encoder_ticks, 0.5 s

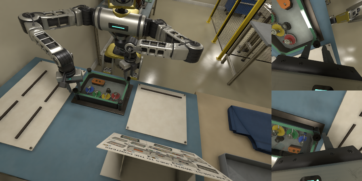R joints 98 37 -100 97 -85 84 -148, 461 -150 92, 0 0 -100, 45 -89 0, 37. L joints 99 41 -95 133 96 -86 143, 296 113 108, 0 0 -100, -78 63 0, 37. Torso joints 403. Base. Camera 873 196 692, -63 -3 -77, -17 98 11
3158,2469,912,3153,1086,3006,368,37,3179,2510,965,3563,3137,1069,3678,37,403,0,0,2048

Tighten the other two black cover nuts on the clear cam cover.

3154,2470,909,3153,1082,3001,586,19,3170,2507,924,3564,3101,1101,3900,37,404,0,0,2048
